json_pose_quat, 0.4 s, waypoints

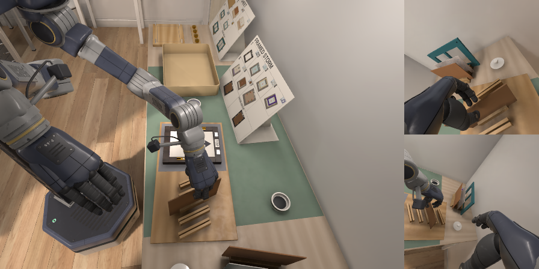R 486 -91 355, 0 0 -100, 100 0 0, 96, tips 15 -12 123, 21 106 124, 4 106 125, -13 107 122, -28 104 102. L 634 79 137, 0 0 -100, -81 59 1, 15, tips 15 -32 124, 24 -62 125, 6 -62 125, -10 -40 66, -22 -39 60. Base. Camera 732 -178 765, -22 57 -79, 89 45 8
{"right": {"position": [0.486, -0.091, 0.355], "rotation": [0.000, -0.707, -0.707, 0.001], "gripper": 0.096, "thumb": [0.015, -0.012, 0.123], "index": [0.021, 0.106, 0.124], "middle": [0.004, 0.106, 0.125], "ring": [-0.013, 0.107, 0.122], "little": [-0.028, 0.104, 0.102]}, "left": {"position": [0.634, 0.079, 0.137], "rotation": [0.001, 0.452, -0.892, -0.003], "gripper": 0.015, "thumb": [0.015, -0.032, 0.124], "index": [0.024, -0.062, 0.125], "middle": [0.006, -0.062, 0.125], "ring": [-0.010, -0.040, 0.066], "little": [-0.022, -0.039, 0.060]}, "base": [0.000, 0.000, 0.000]}

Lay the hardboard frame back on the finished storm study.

{"right": {"position": [0.485, -0.091, 0.355]}, "left": {"position": [0.633, 0.079, 0.134], "rotation": [0.000, 0.452, -0.892, -0.003], "gripper": 0.009, "thumb": [0.015, -0.037, 0.124], "index": [0.024, -0.059, 0.125], "middle": [0.006, -0.057, 0.125], "little": [-0.021, -0.039, 0.060]}}
